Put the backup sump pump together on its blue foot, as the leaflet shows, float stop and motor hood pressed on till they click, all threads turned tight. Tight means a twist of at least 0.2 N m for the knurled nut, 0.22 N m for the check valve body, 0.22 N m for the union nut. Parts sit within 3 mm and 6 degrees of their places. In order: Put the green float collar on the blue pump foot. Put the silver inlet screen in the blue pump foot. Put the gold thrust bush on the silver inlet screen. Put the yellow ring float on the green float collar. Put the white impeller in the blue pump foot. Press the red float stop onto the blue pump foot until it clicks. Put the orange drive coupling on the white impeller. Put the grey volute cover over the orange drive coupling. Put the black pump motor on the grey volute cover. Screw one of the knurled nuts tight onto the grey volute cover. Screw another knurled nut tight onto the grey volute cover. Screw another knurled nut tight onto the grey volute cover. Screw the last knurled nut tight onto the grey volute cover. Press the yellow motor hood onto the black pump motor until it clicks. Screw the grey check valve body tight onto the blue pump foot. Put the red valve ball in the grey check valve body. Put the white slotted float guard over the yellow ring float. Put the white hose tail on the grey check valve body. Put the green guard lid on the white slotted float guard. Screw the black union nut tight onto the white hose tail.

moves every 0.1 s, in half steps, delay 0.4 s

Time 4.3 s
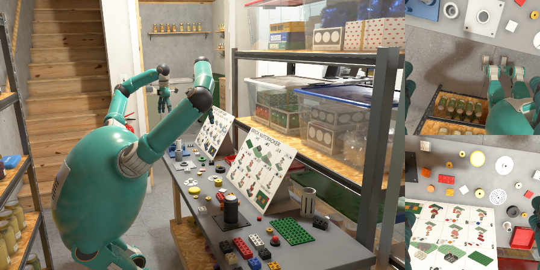C515 R501573600500600500455500589126t500425646i512574647m488574647e497542530 L447583684500600500546500411126t500575645i512426647m488426647e383555708

hold
B498503495
B494510484
B490518471
B486524460
B484527455
B485526458
B488521467
B493512481
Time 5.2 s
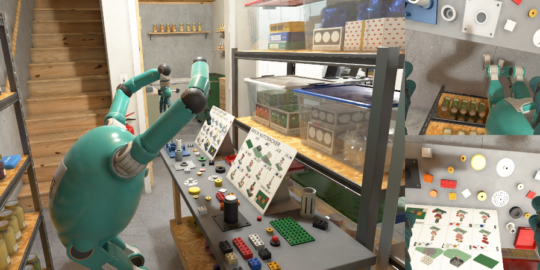C515 R498573596500600500460500592126t500425646i512574647m488574647e491542528 L449583684500600500540500408126t500575645i512426647m488426647e385555711

hold
hold
hold
hold
hold
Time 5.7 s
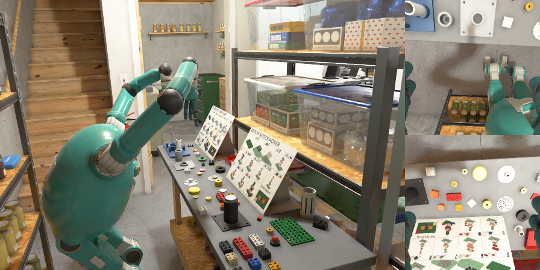C515 R488573591501600500471500596126t500425646i512574647m488574647e472542523 L450583684501600500529500404126t500575645i512426647m488426647e391555719

hold
hold
Rt500503500i500497500m500497500 L515520500t500497500i500504500m500504500e512510503
Rt500512500i500489500m500489500 L529544501500498500500t500488500i500512500m500512500e519516505
Ri500488500m500488500 L543564501500496500500t500488500i500512500m500512500
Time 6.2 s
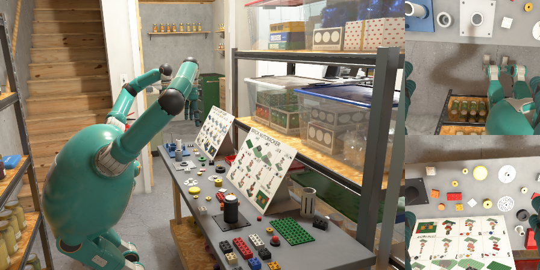C515 R489573591501600500471500596126t500425646i512574647m488574647e473542523 L450583684500600500529500404126t500575645i512426647m488426647e391555718

Rt500510499i500489499m500489499 L552574499500494500500t500490500i500511500m500511500
Rt500507499i500490499m500490499 L556582500500494500500t500493500i500511500m500511500
Rt500506500i500489500m500489500 L555582502500494500500t500494500i500511500m500511500
Rt500506500i500488500m500488500 L555582502500492498500t500494500i500511500m500511500
Rt500506500i500487500m500487500 L555580502500492498500t500494500i500511500m500511500e539510493
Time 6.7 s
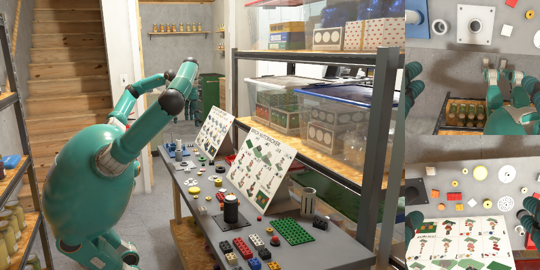C515 R489573591501600500471500596109t500436646i512562647m488562647e473542523 L458593684500600500531500405109t500564646i512438647m488438647e395558719

Rt500507500i500488500m500488500 L556580500500494500500t500493500i500511500m500511500e544512490
Rt500508500i500488500m500488500 L556580500500494500500t500492500i500511500m500511500e546516489
Rt500509500i500488500m500488500 L555582502500492498500t500491500i500512500m500512500e548522489
Rt500509500i500488500m500488500 L556580500500492498500t500491500i500512500m500512500e549520486
Rt500509500i500488500m500488500 L556582500500494498500t500491500i500512500m500512500
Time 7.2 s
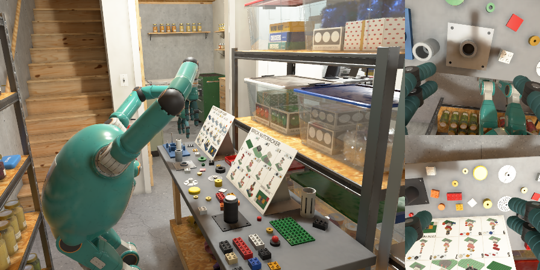C515 R489573591501600500471500596083t500445645i512546646m488546646e473542523 L473616684500600500537500407084t500555646i512453647m488453647e405562718

Rt500509500i500488500m500488500 L555578502500494498500t500492500i500512500m500512500
Rt500512500i500489500m500489500 L549570502500494498500t500489500i500511500m500511500
Rt500512500i500495500m500495500 L539558500500496498500t500488500i500506500m500506500
Rt500512500i500496500m500496500 L529542499t500488500i500504500m500504500
Rt500512500 L521528499t500490500
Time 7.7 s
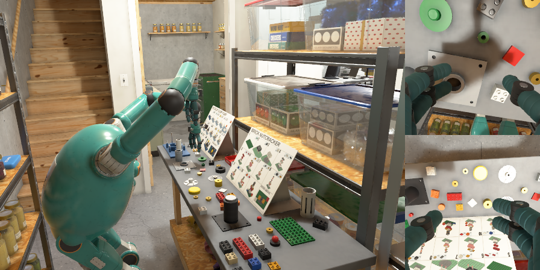C515 R489573591501600500471500596053t500458646i512529647m488529647e473542523 L489638684499600500543501410055t500542646i512470647m488470647e420567715

Rt500504499i500495499m500495499 L510514501t500491498i500508498m500508498
Rt500513495i500487496m500487496 Lt500496500i500501500m500501500
Rt500503500i500498500m500498500 Lt500497500
Rt500512497i500493498m500493498
Rt500498502i500507502m500507502 L500502500i500498500m500498500
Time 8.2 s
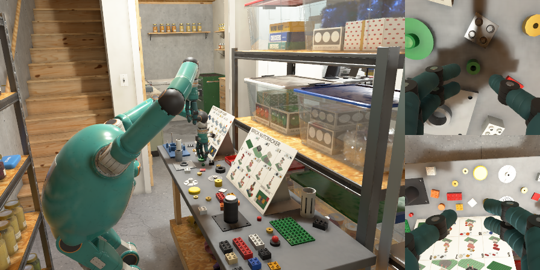C515 R489573591501600500471500596027t500475646i512520647m488520647e473542523 L497651684500600500545500411030t500526646i512479647m488479647e429574711

L499508496
L498516493
L499526496
L500532498
L500530498
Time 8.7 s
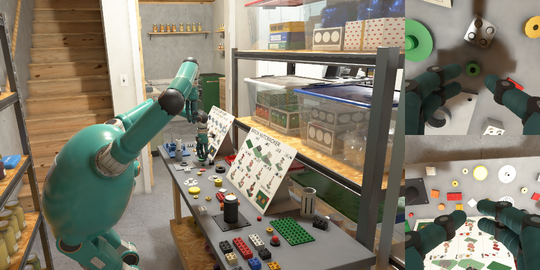C515 R489573591500600500471500596014t500484644i512515645m488515645e473542523 L498651684500600500545500411025t500522646i512480647m488480647e430575711

L498526500
L500518500
L500512500
L500506500
hold
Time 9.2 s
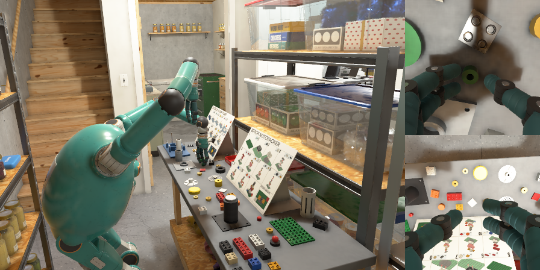C515 R489573591500600500471500596022t500480645i512519646m488519646e473542523 L497658683500600500545500411026t500522646i512479647m488479647e431578711

hold
Lt500494500i500505500m500505500
hold
Lt500494500i500505500m500505500
Lt500494500i500505500m500505500
Lt500494500i500505500m500505500
